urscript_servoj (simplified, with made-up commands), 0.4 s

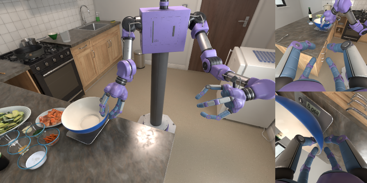R joints 21 8 110 25 -128 -13, 638 -419 1011, 42 -47 -78, 68 73 -7, 37, tips 0 -28 179, 29 0 178, 0 28 179, -28 -1 179. L joints 50 4 55 -151 129 -169, 713 55 1093, -10 -94 -34, -73 -17 67, 61, tips 0 40 179, 40 1 178, 0 -40 179, -40 0 178. Camera 1195 -276 1579, -79 4 -61, 8 100 -4
right: servoj([0.3721, 0.1341, 1.9143, 0.4404, -2.2423, -0.2248])
right: rq_move(207)
right: set_thumb([0.000, -0.028, 0.179])
right: set_index([0.029, 0.000, 0.178])
right: set_middle([0.000, 0.028, 0.179])
right: set_ring([-0.028, -0.001, 0.179])
left: servoj([0.8797, 0.0750, 0.9682, -2.6313, 2.2556, -2.9480])
left: rq_move(176)
left: set_thumb([0.000, 0.040, 0.179])
left: set_index([0.040, 0.001, 0.178])
left: set_middle([0.000, -0.040, 0.179])
left: set_ring([-0.040, 0.000, 0.178])

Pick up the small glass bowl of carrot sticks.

right: servoj([0.4550, 0.0649, 1.9487, 0.4713, -2.4151, -0.1796])
right: set_index([0.028, 0.000, 0.178])
right: set_ring([-0.028, 0.000, 0.179])
left: set_index([0.040, 0.000, 0.178])
left: set_middle([-0.001, -0.040, 0.179])
